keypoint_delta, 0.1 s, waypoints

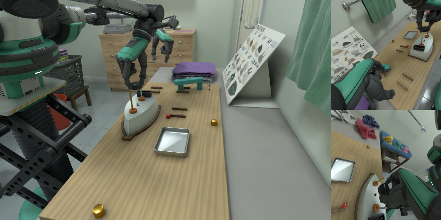R -102 210 565, -1 100 -2, -64 -2 -77, 18, tips 15 25 124, 15 70 125, 6 45 63, -10 43 56, -22 42 51. L -33 209 872, -17 97 -20, -74 1 67, 39, tips 15 -10 124, 15 -84 125, 6 -43 74, -10 -40 66, -21 -39 59. Base. Camera 364, -2 48 88, 100 4 0

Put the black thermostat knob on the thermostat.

R496548503489500489507501513t501516496i503485497m500500500r500500500l500500500 L501500499497500504504500499t500500500i500499500m500500500r500500499l500500500 B500500501
